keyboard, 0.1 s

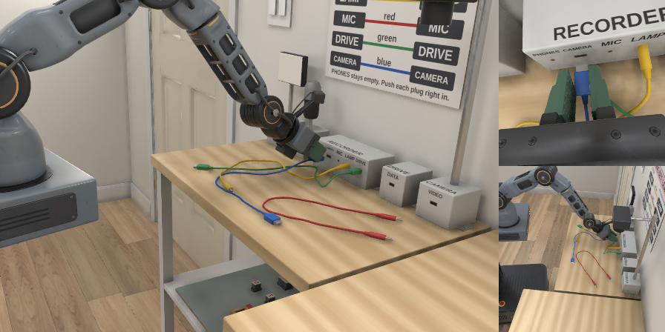R 163 349 1116, 69 58 43, 53 1 -85, 19. Base. Camera 1207, 1 33 94, 100 -3 0

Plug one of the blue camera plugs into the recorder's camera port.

> d2 w1 x19
